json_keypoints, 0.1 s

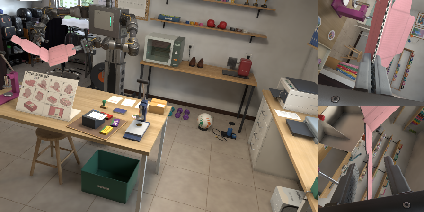R 575 -352 369, 55 82 -16, -46 46 75, 40. L 584 20 388, 68 -66 -32, 24 -22 95, 2. Base. Camera 2222 1417 914, -86 -30 -42, -38 91 13
{"right": {"points": [508.4, -450.6, 389.0, 588.5, -366.4, 346.6, 560.6, -338.5, 392.0]}, "left": {"points": [503.2, 99.5, 426.7, 587.0, 17.6, 398.7, 581.7, 22.5, 377.5]}, "base": [0.0, 0.0, 0.000]}

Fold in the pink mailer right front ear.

{"right": {"points": [507.9, -451.1, 389.0, 588.1, -367.0, 346.7, 560.1, -339.0, 392.0]}, "left": {"points": [502.5, 98.3, 426.9, 586.1, 16.5, 398.4, 581.4, 20.9, 379.3]}, "base": [0.0, 0.0, 0.074]}
